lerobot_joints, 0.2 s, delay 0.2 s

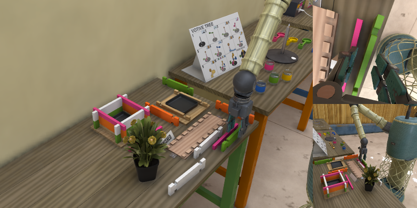R joints 129 35 27 138 -94 -43 5, 485 -189 55, -1 -1 -100, -99 16 1, 42. Torso joints 649. Base. Camera 224 890 911, 43 -70 -57, -85 -52 0
{"j1.pos": 128.7, "j2.pos": 34.9, "j3.pos": 26.8, "j4.pos": 137.5, "j5.pos": -93.7, "j6.pos": -42.7, "j7.pos": 5.4, "grip.pos": 38, "t1.pos": 648.6, "forward.pos": 0.0, "left.pos": 0.0, "turn_left.pos": 0.0}

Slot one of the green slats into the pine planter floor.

{"j1.pos": 127.8, "j2.pos": 34.6, "j3.pos": 26.5, "j4.pos": 137.3, "j5.pos": -95.1, "j6.pos": -42.2, "j7.pos": 6.5, "grip.pos": 37, "t1.pos": 648.6, "forward.pos": 0.2, "left.pos": 0.0, "turn_left.pos": 0.0}
